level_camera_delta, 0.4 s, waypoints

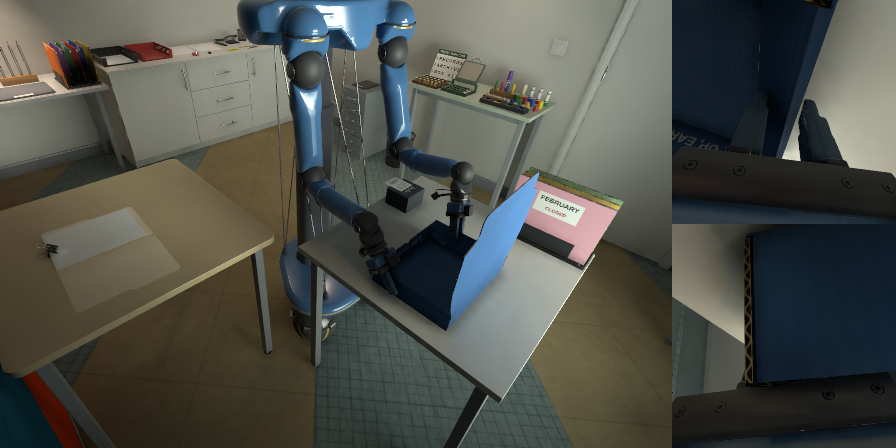R 220 832 776, 44 76 -48, 70 4 72, 14. L 469 801 1020, 4 94 -35, 69 22 69, 34. Base. Camera 856, 3 60 80, 100 -5 0

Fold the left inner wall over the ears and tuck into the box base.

R502512500497501499496 L497516498502497464504 B500500500
